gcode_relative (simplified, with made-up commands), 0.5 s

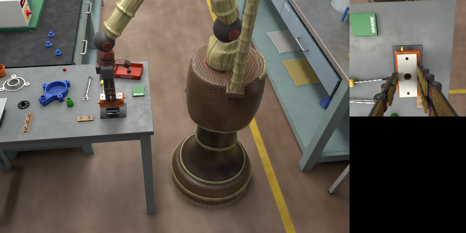R 519 272 960, 3 1 -100, -23 97 0, 38. Base. Camera 140 1290 1974, 6 -67 -74, -99 -11 2

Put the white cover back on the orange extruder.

G91 G1 X-1.1 Y1.5 Z-1.3 A0.0 B0.0 C0.0 S32.7
